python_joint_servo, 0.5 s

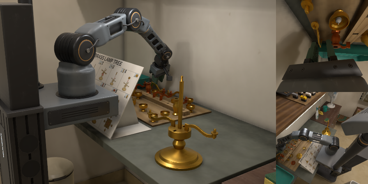R joints -20 67 60 35 39 -99, 646 287 88, 16 45 -88, -98 -3 -19, 26. Torso joints 575. Base. Camera -419 -1150 533, 53 80 -28, 84 -55 1
arm.servo_j([-0.350, 1.169, 1.051, 0.614, 0.685, -1.732])
arm.gripper.move(0.026)
torso.move(0.575)
base.move(0.000, 0.000, 0.000)

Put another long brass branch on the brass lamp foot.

arm.servo_j([-0.371, 1.247, 0.931, 0.606, 0.699, -1.687])
